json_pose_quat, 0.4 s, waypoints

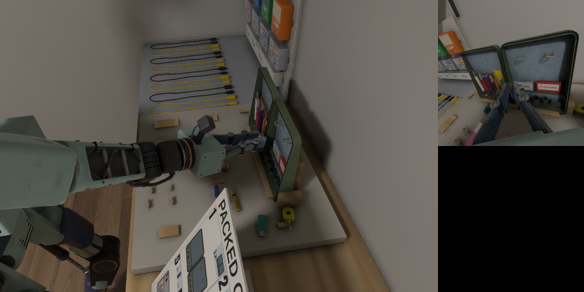R 594 57 122, 86 41 -30, 43 -90 2, 13. Base. Camera 449 -481 618, 8 73 -68, 99 -15 -4
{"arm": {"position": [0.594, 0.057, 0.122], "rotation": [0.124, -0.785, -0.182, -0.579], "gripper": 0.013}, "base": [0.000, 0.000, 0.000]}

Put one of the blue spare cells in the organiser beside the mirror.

{"arm": {"position": [0.596, 0.051, 0.118], "rotation": [0.176, -0.746, -0.236, -0.598], "gripper": 0.009}}
